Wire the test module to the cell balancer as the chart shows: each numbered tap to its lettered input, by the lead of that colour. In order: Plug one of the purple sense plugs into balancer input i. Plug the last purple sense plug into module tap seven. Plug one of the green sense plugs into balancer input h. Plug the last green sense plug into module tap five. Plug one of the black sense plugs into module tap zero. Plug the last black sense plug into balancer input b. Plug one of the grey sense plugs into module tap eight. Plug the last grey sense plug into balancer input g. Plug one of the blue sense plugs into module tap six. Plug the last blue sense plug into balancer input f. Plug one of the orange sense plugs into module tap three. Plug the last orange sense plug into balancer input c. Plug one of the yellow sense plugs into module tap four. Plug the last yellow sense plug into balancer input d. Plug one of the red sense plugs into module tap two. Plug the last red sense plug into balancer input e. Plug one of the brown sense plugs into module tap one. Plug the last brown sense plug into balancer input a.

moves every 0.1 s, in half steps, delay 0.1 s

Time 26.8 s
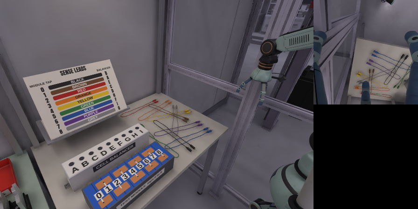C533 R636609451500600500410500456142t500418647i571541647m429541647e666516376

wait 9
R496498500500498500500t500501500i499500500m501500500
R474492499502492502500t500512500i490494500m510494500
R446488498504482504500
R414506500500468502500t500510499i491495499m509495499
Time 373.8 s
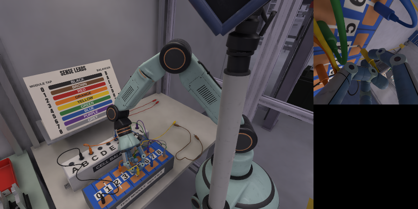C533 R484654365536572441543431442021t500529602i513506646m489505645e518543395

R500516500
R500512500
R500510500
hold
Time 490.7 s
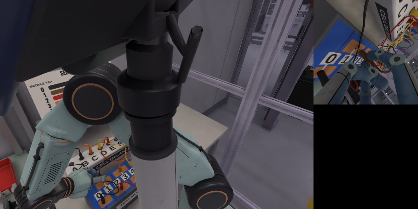C533 R448653354536567565529425560020t500528601i511505644m487507645e474540325

R503500522
R503500522
R501500522
R501500520
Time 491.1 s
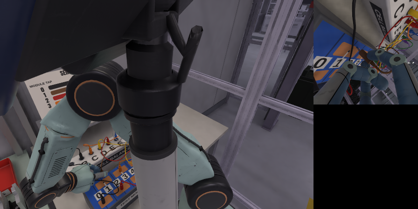C533 R449653359536567565529426560020t500528601i511505644m487507645e475540327

R501500516
R500500508
R500500500
R501496488
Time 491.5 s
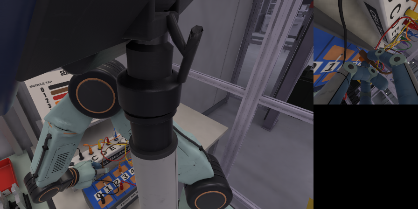C533 R449653362536567565529426560020t500527601i511505644m487507645e475540329

R503492478
R505492472
R505494474
R503498478
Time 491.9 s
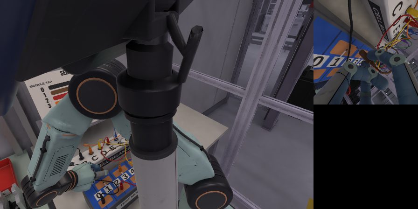C533 R449652358536567565529426560020t500528601i511505644m487507645e476539327

R501502482
R501502488
hold
hold
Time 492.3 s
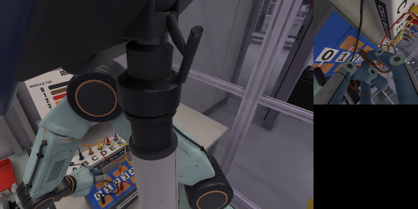C533 R450652354536567565529425560020t500528601i511505644m487507645e476539325

hold
R494504496
R488508495
R490510494
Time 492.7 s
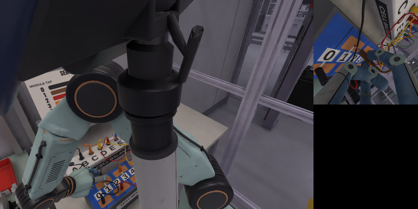C533 R449652353536567565529426560020t500528601i511505644m487507645e475539324

R496508498
R498504504
R500502510
R501502512
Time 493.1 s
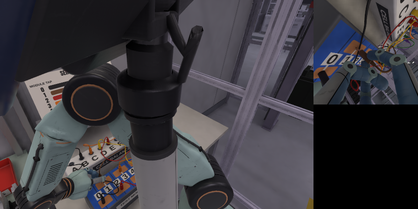C533 R448654354536567565529425560020t500528601i511505644m487507645e474541324

R501500514
R501500518
R503500520
R503500522
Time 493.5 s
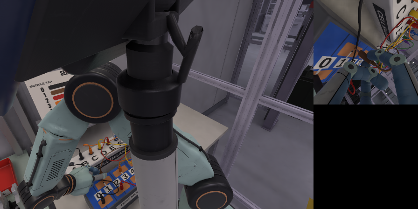C533 R448654357536567565529426560020t500527601i511505644m487507645e474540326

R503500522
R501500518
R501500516
hold
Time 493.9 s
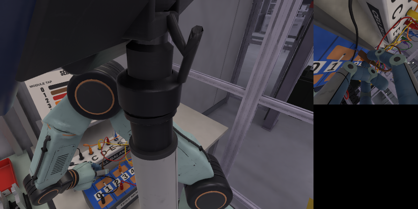C533 R449654361536567565529426560020t500528601i511505644m487507645e474540328

hold
hold
R500498494506502500500
R499496488512504499500
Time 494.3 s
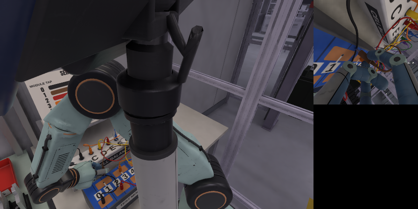C533 R449653362536566566529425560020t500527601i511505644m487507645e474540329

R501496480514506499500
R503496476514506501500
R503498474512504501500
R503500476512504499500
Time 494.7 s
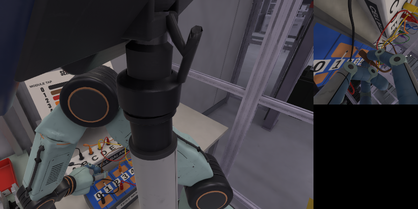C533 R449652357538560571532420550020t500528601i511505644m487507645e472542325

R501500480508504500500
R501500484506502500500
hold
hold
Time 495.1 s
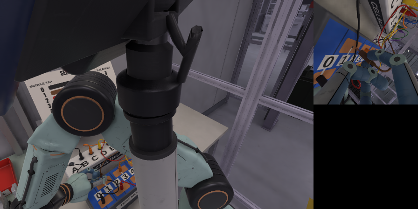C533 R450652353540555573532417545020t500528601i511505644m487507645e470545321

hold
R500498500490500502500
R502498500484498505500
R502498500488498503500
